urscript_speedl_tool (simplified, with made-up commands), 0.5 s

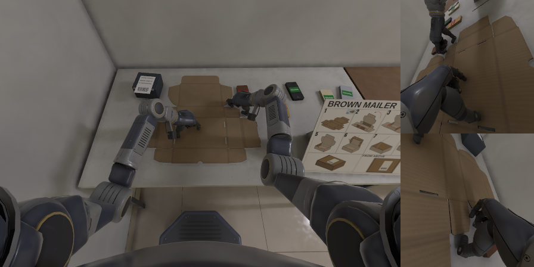R 182 685 543, 4 98 18, -82 -7 57, 27, tips 16 17 106, 16 76 107, 6 43 75, -10 40 66, -21 39 60. L -52 667 405, 0 100 1, -91 0 -42, 56, tips 15 2 124, 15 -94 125, 6 -44 74, -10 -40 66, -21 -39 59. Base. Head 0 59. Camera 683, 0 86 51, 100 0 0

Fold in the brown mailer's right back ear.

right: speedl(in_tool([0.007, 0.013, -0.008, -0.02, 0.01, 0.00]), a=5)
right: rq_move(181)
right: set_thumb([0.000, 0.000, 0.000])
right: set_index([0.000, 0.000, 0.000])
right: set_middle([0.000, 0.000, 0.000])
right: set_ring([0.000, 0.000, 0.000])
right: set_little([0.000, 0.000, 0.000])
left: speedl(in_tool([0.000, 0.000, 0.000, 0.00, 0.00, 0.00]), a=5)
left: rq_move(146)
left: set_thumb([0.000, 0.000, 0.000])
left: set_index([0.000, 0.000, 0.000])
left: set_middle([0.000, 0.000, 0.000])
left: set_ring([0.000, 0.000, 0.000])
left: set_little([0.000, 0.000, 0.000])
set_base([0.000, 0.000, 0.000])
set_head([0.00, 0.00])
